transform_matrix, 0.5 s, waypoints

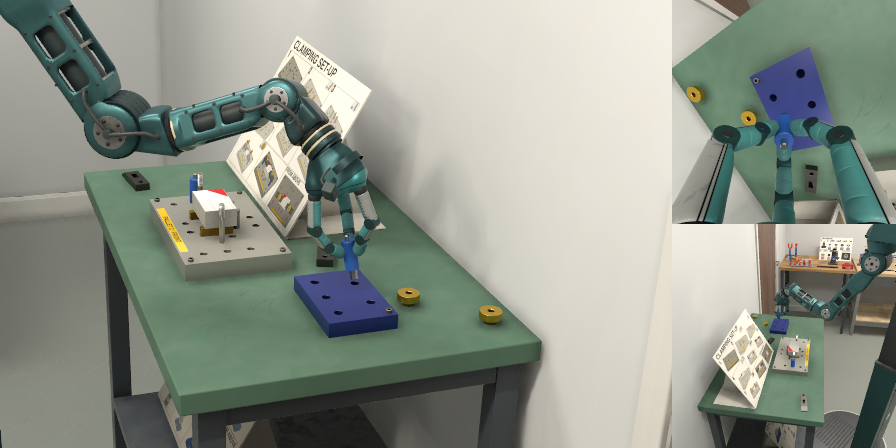R 633 39 105, 22 2 -98, -93 29 -20, 15, tips 0 -16 151, 14 8 151, -13 8 151. Base. Camera 1053 -1467 787, -26 89 -38, 95 29 3
matrix: -0.284 -0.934 0.216 0.633 -0.956 0.294 0.015 0.039 -0.078 -0.202 -0.976 0.105; gripper: 0.015; thumb: 0.000 -0.016 0.151; index: 0.014 0.008 0.151; middle: -0.013 0.008 0.151
base: 0.000 0.000 0.000

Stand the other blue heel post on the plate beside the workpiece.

matrix: -0.325 -0.812 0.485 0.543 -0.910 0.408 0.073 0.067 -0.257 -0.418 -0.872 0.110; gripper: 0.000; thumb: 0.000 0.003 0.140; index: -0.008 -0.006 0.136; middle: 0.009 -0.005 0.136
